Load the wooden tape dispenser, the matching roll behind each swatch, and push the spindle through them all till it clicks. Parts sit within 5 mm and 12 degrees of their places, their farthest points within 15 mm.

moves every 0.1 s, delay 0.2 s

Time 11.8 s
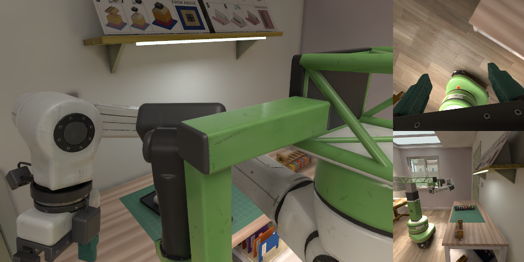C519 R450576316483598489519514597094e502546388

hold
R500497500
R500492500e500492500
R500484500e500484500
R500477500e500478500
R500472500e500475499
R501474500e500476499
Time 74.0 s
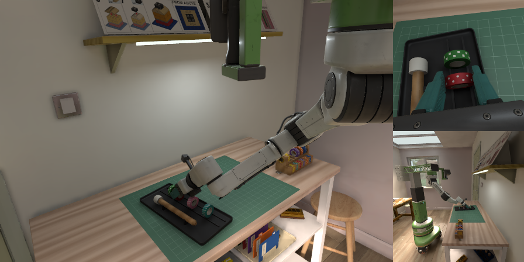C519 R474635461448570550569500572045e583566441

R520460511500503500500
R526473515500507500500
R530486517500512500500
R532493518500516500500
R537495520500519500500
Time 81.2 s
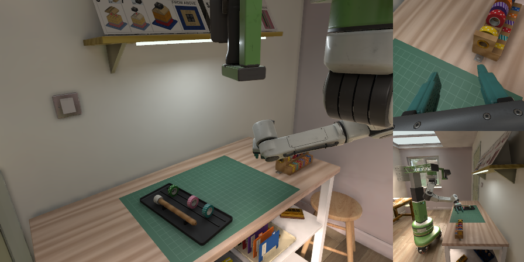C519 R566615491519571567597498474062e633556423

R458502465499481500500
R459501466499480500500
R459502465499480501500
R459502465499481501500
R458502464499481500500
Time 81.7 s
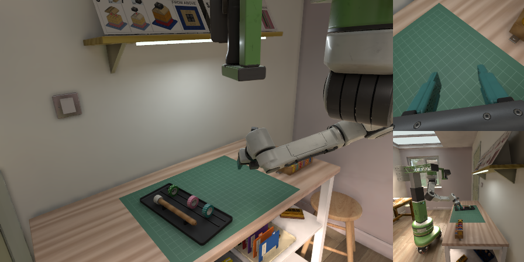C519 R543616474495572569600498509062e629556426

R460502466499481500500
R463502468499481500500
R468502472499481500500
R473502475499480500500
R478502478499481501500
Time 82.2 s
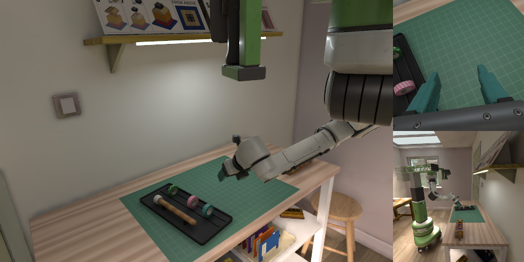C519 R522617457472573562591499542062e620557432

R481502481499481501500
R478505478499484500500
R472508471500491500500
R473513468e471528500
R484518473500499500500e480529494
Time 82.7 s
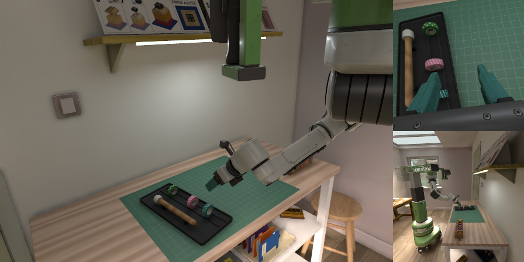C519 R509618445453573549572500570062e615553437

R493516483
R498509492
hold
hold
hold
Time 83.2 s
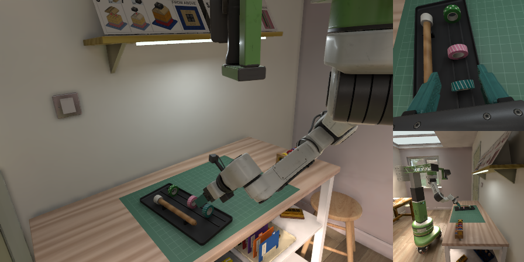C519 R501625434451573547569500572062e606564436

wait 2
R500499501
hold
R501500501
hold
R500500500
hold
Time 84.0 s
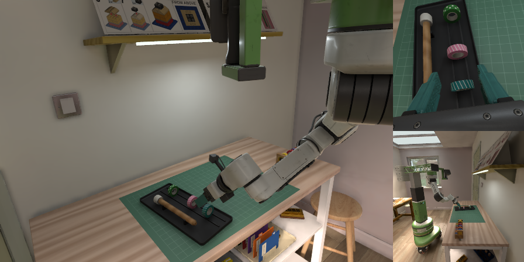C519 R501625435451573547569500572062e606563436

R500504500
R501513500
R501519499500500501500
R501519499
R501516500
R500513499
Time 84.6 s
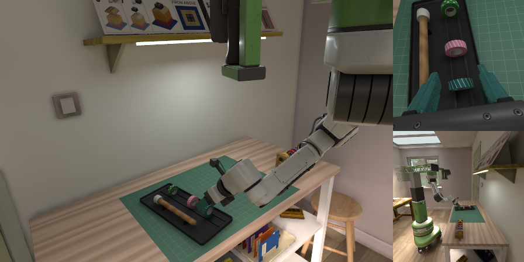C519 R501630435451573547570500572062e606566434

R500508499
hold
R500500500
hold
hold
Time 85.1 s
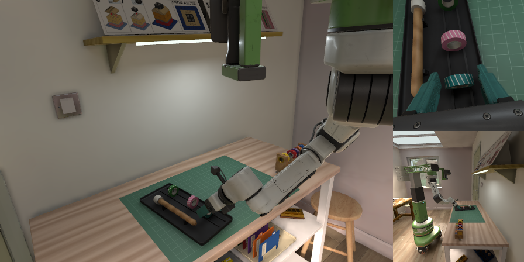C519 R501636435451573547570500572062e606568433

R500499500500500500478
hold
hold
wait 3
R500500500
hold
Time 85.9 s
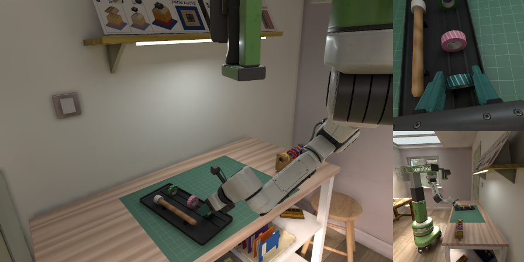C519 R501635435451573547569500572045e606568433

R500492500
R500479500
R501465506
R504457517e509471512
R512461528500501500500
R523473535500503500500
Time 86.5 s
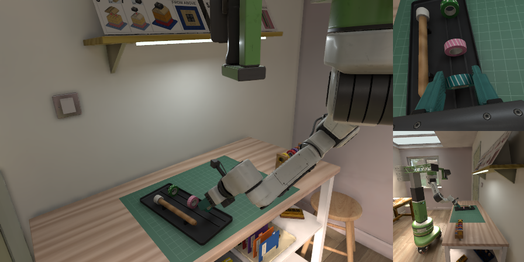C519 R501628435451573547569500572045e607564435

R527485534500507500500
R525493527500513500500
R524497523500518500500
R527497525501520500500
R532497528501520499500
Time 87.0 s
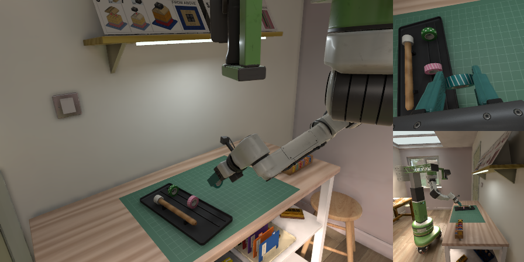C519 R512615450456573552576501565045e618551436

R536498531500520499500
R538498532500520500500
R539497532500520500500e517503487
R539497532500520500500e514503488
R539498532500520500500
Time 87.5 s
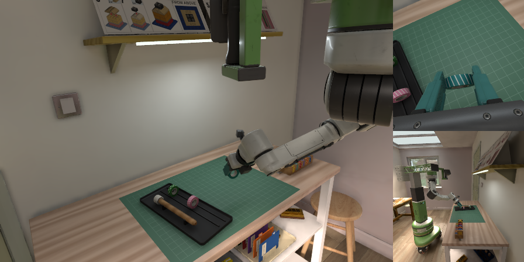C519 R530614464477573564594500534045e625552431

R539497532501520500500
R539497531501520499500
R538497531500520499500
R538497531500520500500
R539497531500520500500
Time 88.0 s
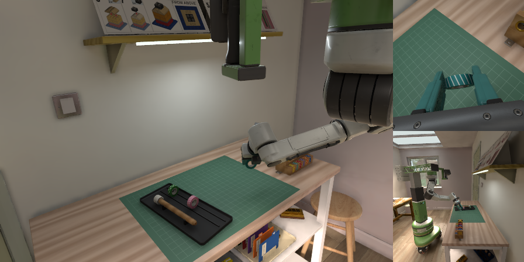C519 R551613480501573568600500498045e632552426

R539497530500519500500
R539497530500519500500
R539497530501520500500
R538497529501520499500
R537497529500520499500
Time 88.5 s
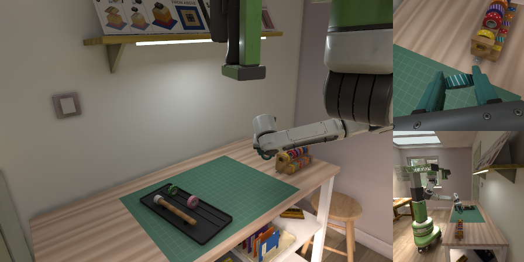C519 R572612496525574563593500463045e633552424

R535497526500519500500
R530498521500519500500
R525499517500518500500
R521500516500517500500
R521502516501512499500
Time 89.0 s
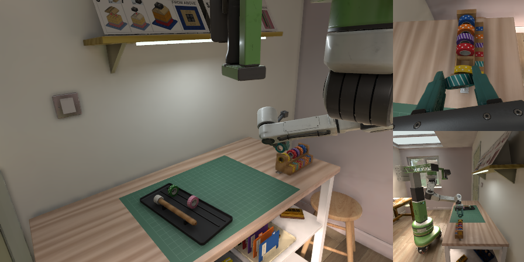C519 R591611509546573551574500433045e630553427

R521507517501506499500
R517508513
R508505507
R501501501
hold
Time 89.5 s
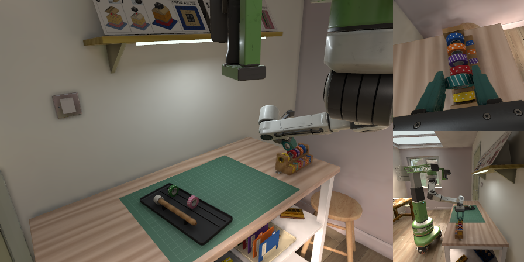C519 R602613517555573542561500421045e626554430

hold
hold
hold
R500509500
R500519500
R500523500500499501500
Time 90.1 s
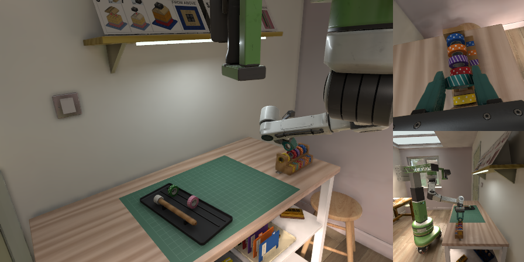C519 R602613517554573542561500421045e626554430

R500520500
R501516500
R500512500
R500509500
R500508500
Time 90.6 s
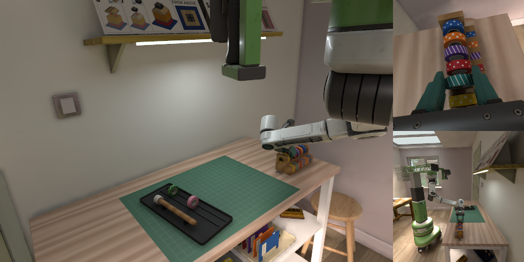C519 R602624517553573542562500421045e623559429

R500505500
hold
hold
hold
hold
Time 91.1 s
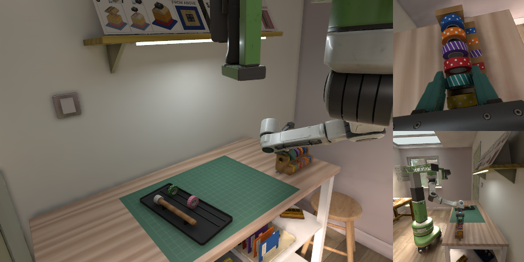C519 R602627517553573542562501421045e622560429

hold
hold
hold
hold
hold
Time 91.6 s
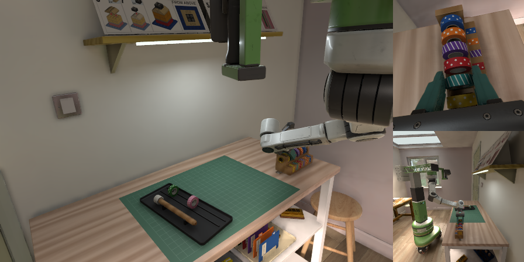C519 R603627517553573542562500421045e622560429

hold
hold
hold
hold
hold
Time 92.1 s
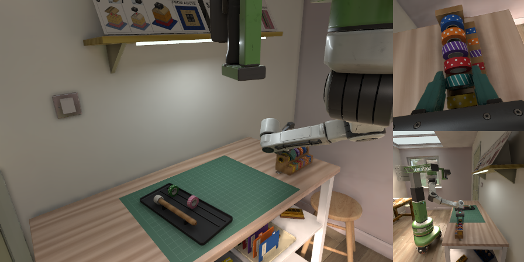C519 R603627517553573542562500421045e622560429

hold
hold
hold
hold
R500500499499500500510
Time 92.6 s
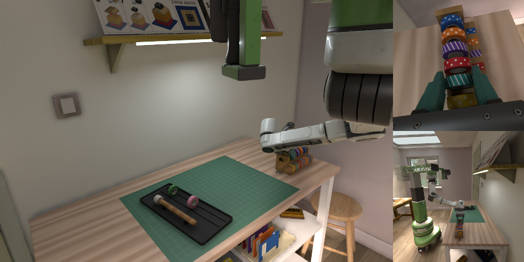C519 R603627517553573542562500421045e622560429

R500500499499500500508
hold
hold
R500492500e502493503
R500478500
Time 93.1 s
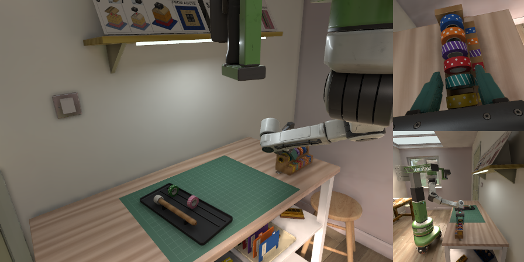C519 R603627517553574542562500421053e622560429

R493469497501501500500
R479468490500502501500
R467477484500506502500
R464488482500512505500
R459499480500515507500
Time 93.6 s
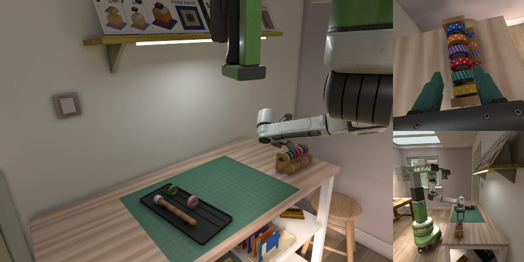C519 R597615515553574541560501420053e624556430

R453502477500516507500e468514510
R448503474500516506500e465514509
R447503473500515506500e463513508
R447504473500515507500e465503511
R447504474500515507500e468490516
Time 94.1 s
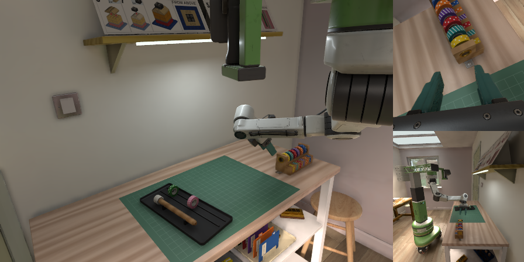C519 R573614504554580527537507407053e610561435

R447503474500515507500e467483518
R447503474499515507500e467481516
R446503474499515507500e464480515
R446503474500515507500e462479514
R446503474500515507500e462476512
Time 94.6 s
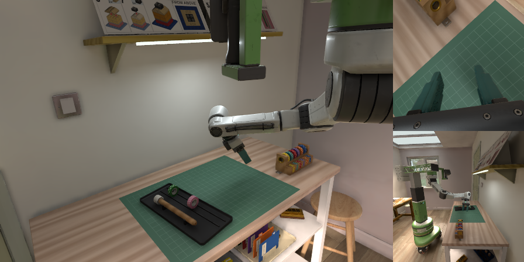C519 R544616491549586513509510401053e593557443

R447503474500515507500e462476509
R446502474500515507500e460478506
R446502474500515507500e461489501
R445502475500515508500e463501496
R445504474500515508500e464508492
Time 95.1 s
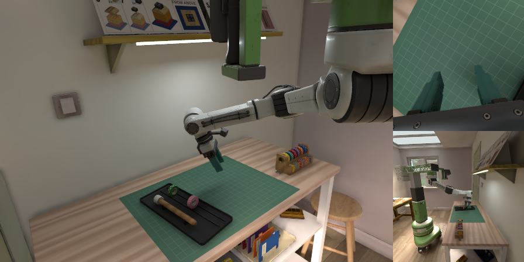C519 R515618479541591502481511402053e573546449

R446503474500515507500e463508490
R446503475500515507500e463506489
R448503476500515507500
R453503478500516508500
R461503482500517509500
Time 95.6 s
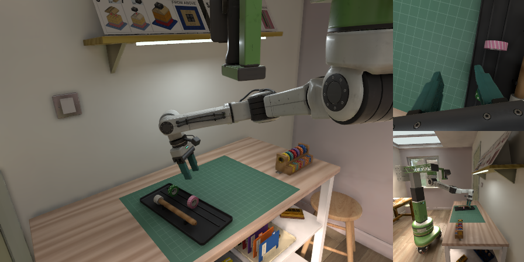C519 R486620467528596493454507411053e553548446

R468504486500518509500
R467506486500515507500
R460509482
R460514481501502501500
R469518485
